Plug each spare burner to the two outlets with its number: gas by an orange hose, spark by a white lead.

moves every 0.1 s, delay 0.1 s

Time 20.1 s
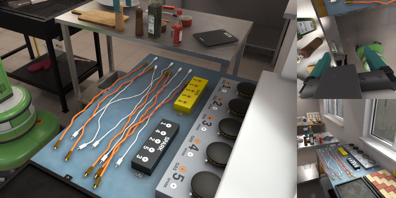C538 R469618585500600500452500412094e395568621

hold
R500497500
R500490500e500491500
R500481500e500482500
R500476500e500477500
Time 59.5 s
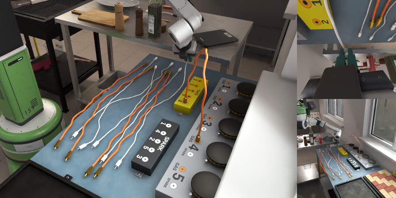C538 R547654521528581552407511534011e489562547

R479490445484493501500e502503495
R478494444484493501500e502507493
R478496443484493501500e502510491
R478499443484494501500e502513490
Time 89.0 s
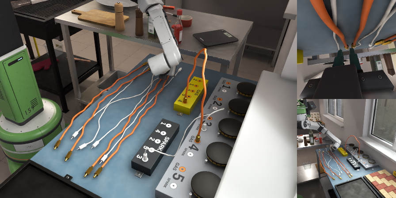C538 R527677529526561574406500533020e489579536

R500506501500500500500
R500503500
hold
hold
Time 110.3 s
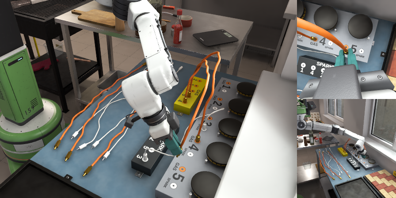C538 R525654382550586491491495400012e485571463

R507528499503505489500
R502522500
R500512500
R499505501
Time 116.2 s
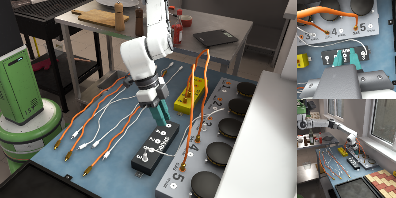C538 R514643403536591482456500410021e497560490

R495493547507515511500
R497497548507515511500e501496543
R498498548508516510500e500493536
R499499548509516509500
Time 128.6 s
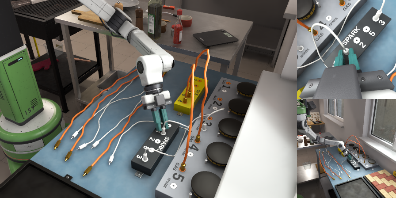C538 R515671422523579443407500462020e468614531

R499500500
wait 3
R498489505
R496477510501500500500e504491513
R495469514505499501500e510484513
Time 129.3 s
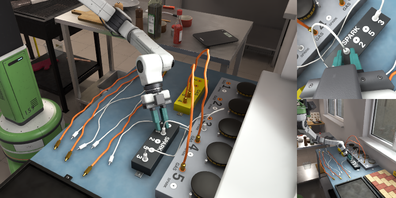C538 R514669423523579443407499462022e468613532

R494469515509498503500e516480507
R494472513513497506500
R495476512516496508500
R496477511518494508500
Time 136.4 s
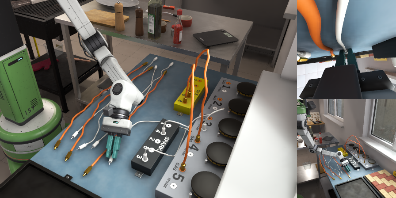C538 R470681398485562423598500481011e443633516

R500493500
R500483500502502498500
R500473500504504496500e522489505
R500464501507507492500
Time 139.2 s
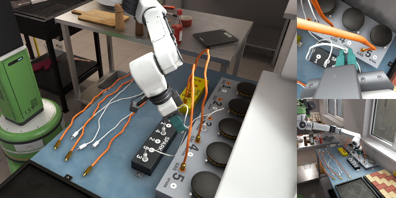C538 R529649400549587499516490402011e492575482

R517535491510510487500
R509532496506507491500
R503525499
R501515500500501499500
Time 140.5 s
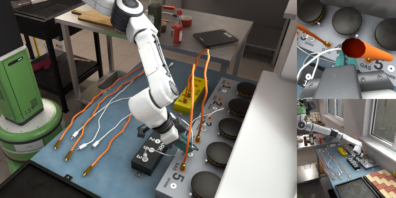C538 R535667397562579502503500400011e483583468

R499506501
hold
R499502500
hold
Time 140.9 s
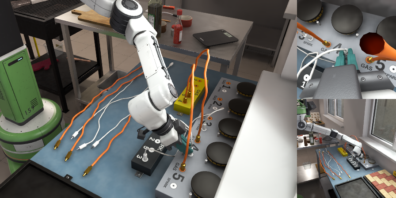C538 R535669397562578502503500400011e482584468

hold
R498505501500500500500
R498508501
R497510501500500500500
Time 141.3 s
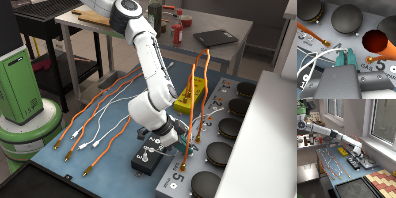C538 R535670397563578502503500400011e482584467

R497511501500500500500e496503496
R497512501
R497515501
hold
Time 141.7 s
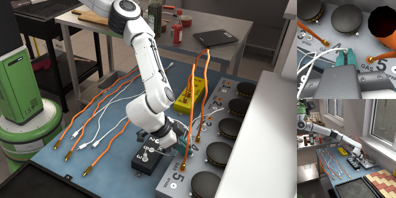C538 R535671397565576502503500400011e481585466

R496515502
hold
hold
R497507501501500505500
R499500501501500506500
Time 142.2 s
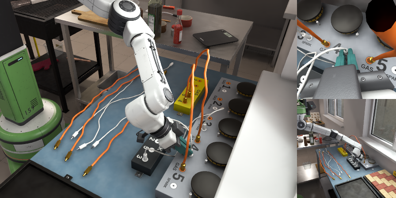C538 R535671397566575502503499400011e481585466

R499498501
hold
hold
R498498500500500501511
hold
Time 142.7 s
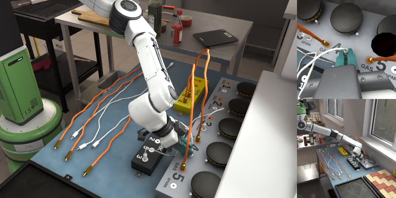C538 R535671397562578502503500400011e482585467

hold
hold
hold
hold
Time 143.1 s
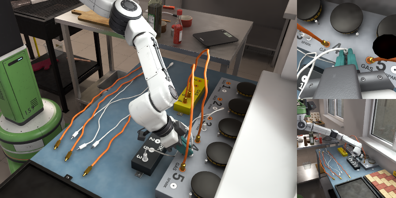C538 R535671397562579502503500400014e482584467

hold
hold
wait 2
R495489501
R489478502501500500500
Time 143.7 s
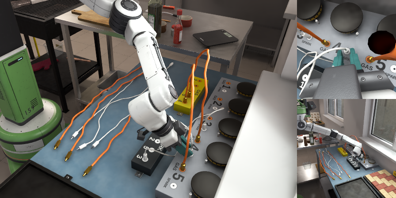C538 R535670397562579502503500400022e482584467

R484468507503502502500e516481516
R481466512506505504500e518476520
R482466519509509506500
R484471521511511507500
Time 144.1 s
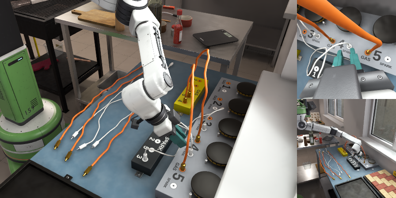C538 R529659399560580503500504400022e488577473

R490483515508507505500e507494515
Re500507509
R499500501501501501503e497515506
R497494509504504503500e501508512
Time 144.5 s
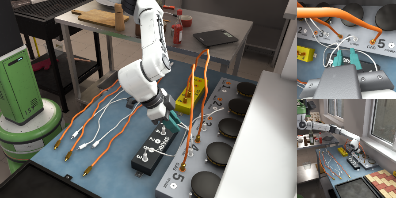C538 R524651405555584505489514402022e491574480

R491486522508508506500e508494520
R489481532511511507500
R489483536512513508500
R490487537513513508500
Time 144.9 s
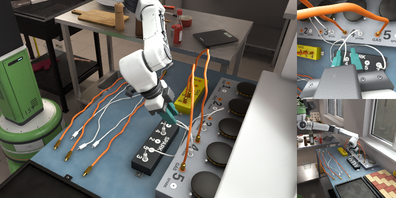C538 R522646412550586508478522405025e494573488

R491489539513512508500
R492492539513512509500e507483525
R494493540513512509500e506481522
R494495540513513509500e505481524
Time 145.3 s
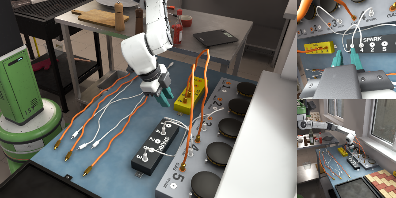C538 R518641428542590515458534416025e497568499

R494496541513513509500
R495498541513512508500
R496499540513512508500
R497500540513512509500
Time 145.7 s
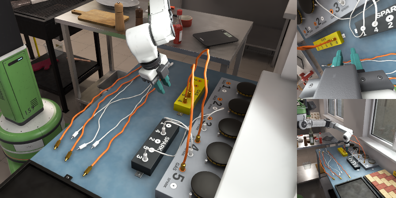C538 R516640443535591524441541430025e498562509

R497499541512512509500e500488521
R497500541512512508500
R496501540513513508500
R497502540513512508500
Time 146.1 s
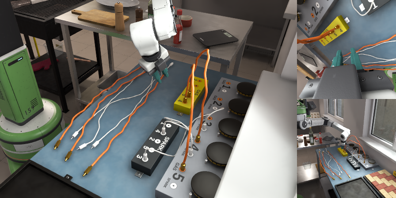C538 R514640462529589535424544452025e498557518

R497503540512512508500
R498505540512512508500
R498506540513513509500
R498508540513512509500e495507519
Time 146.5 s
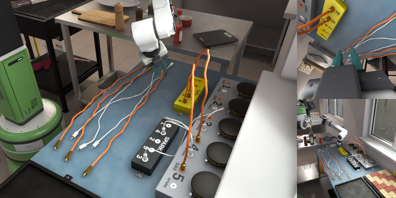C538 R513641478526585546412541475025e497555526

R499510539513512508500e494512521
R499513538512512508500e494512517
R500515537512513508500e495508513
R500517535512513508500e496507510
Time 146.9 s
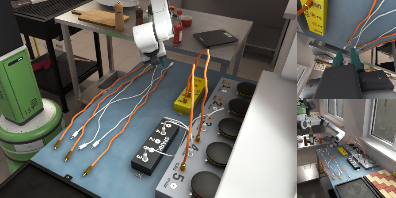C538 R513645493525580555406533496025e495558534

R501520534512512508500
R503523532513512508500e497512504
R504525530513512508500
R504528527512512508500
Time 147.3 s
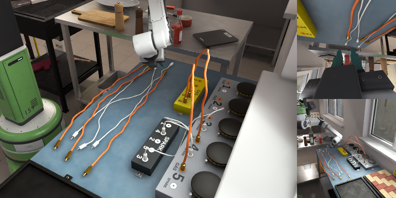C538 R513654509527571565404518521025e494562537

R504530523511512508500
R504527518509510506500
R503522512507507504500
R502513507504504502500
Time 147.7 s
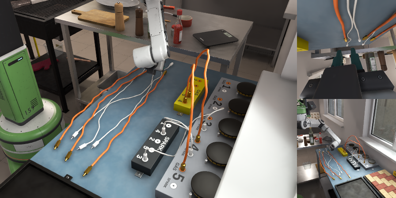C538 R515666519531563571407503538025e493568534

hold
hold
hold
hold
R503511498500499500500
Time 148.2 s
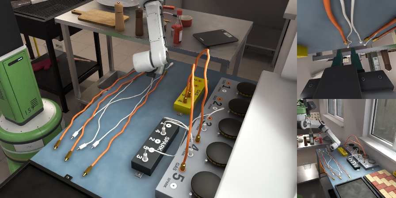C538 R516669521532561572409500541025e493571533

R505521496499498500500
R503524496e495523494
R501519499500499500500e492522501
R500514500e493517502
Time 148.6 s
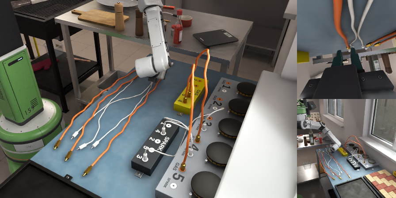C538 R517676520531562572408500540025e492576531

R500508502
R500504506
R500501512
R502500518
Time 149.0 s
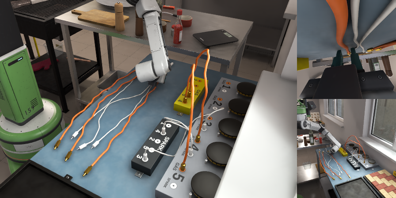C538 R517680521531562573408500539025e490581532

R505500521e495498518
R509500522e492503521
R510500520e492503519
R509501519e493502514
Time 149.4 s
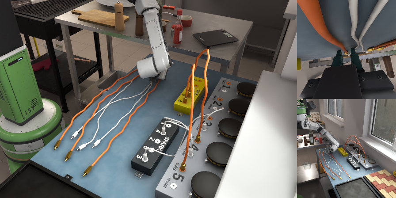C538 R519680528531562572408500539025e488581538

R508501515e494502511
R505501509e494504509
R503501505e495505507
R502502504500500500475
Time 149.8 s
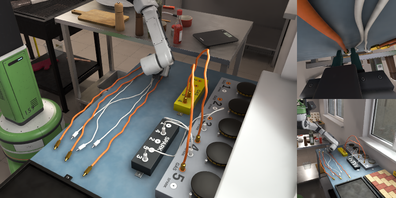C538 R522680534531562572408500539024e485582543

hold
hold
hold
R499502502
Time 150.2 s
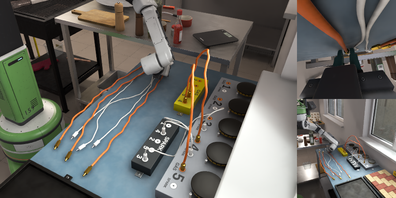C538 R523680534531562572408500539015e484582545

hold
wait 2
R499499500
R499494500
R500485500497498500500
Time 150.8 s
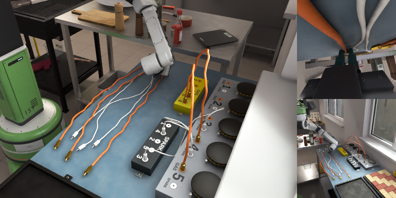C538 R522680535531562572408500539013e484582545

R501476498493497500500
R502471497487495500500
R503469495483494500500
R505469492482493500500
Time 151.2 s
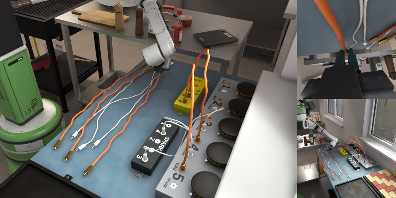C538 R523672534528569567407504535013e483575552

R507470489482493501500
R509473486482493501500
R511476484481493500500
R513480480481493500500
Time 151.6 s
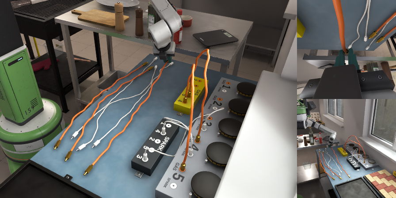C538 R526660530522584549403511524013e479567563

R514483478482493500500
R515486476482493500500e495503505
R516489474481493500500e496505503
R517493474481493500500
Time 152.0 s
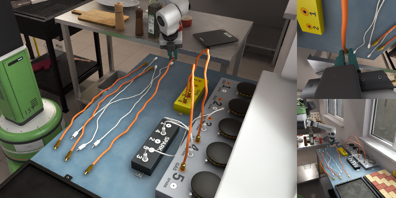C538 R531652521518594528402515510013e475567567

R517496474481493500500
R517498474482493500500
R517498473482493500500
R518499472481493500500
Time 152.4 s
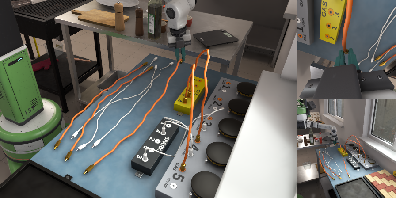C538 R539650510515599503401516496013e474572566

R517501473481493500500
R517502474481493500500
R517503473482493500500
R517505473482493500500e498521488
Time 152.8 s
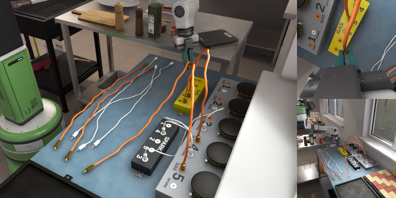C538 R546650499516596479402512482013e473582563

R516508474482493499500
R515512477481493499500
R513517479481493500500
R510521484484494500500
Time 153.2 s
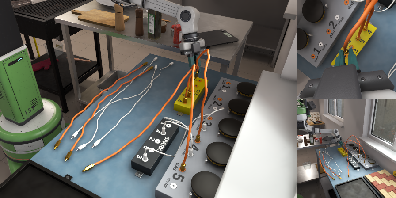C538 R553654488519588456405506470013e472592557

R506523490489495500500
R501521496494497500500
R498517500
R493511504
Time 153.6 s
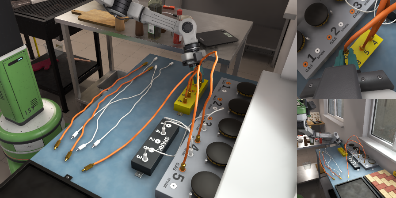C538 R556663484523579443407500463013e468602551

R488505507
R486500507
R487497506e490500512
R492497504e495498508
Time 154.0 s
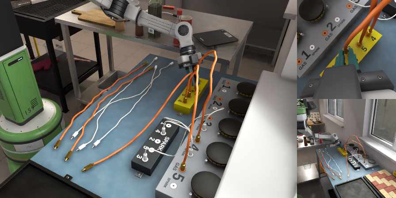C538 R552666486523579443407500463013e464605553

Re498499503
hold
hold
hold
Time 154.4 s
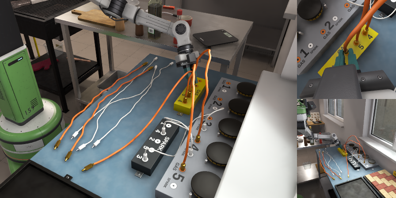C538 R550665487523579443407500463013e463605555

hold
R500502500
R500505500
R500506500
R500505500
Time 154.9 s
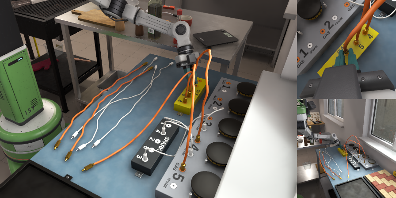C538 R550666487523579443407500463013e463605554

R500506501
R499506500
R499506500
R500505500500500500500
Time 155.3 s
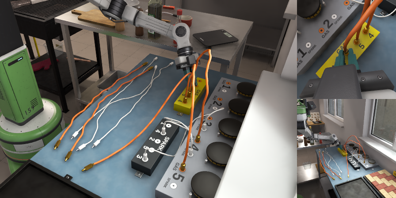C538 R550668487523579442407500463013e462606553

hold
hold
hold
R499506500
R499510500501500499500
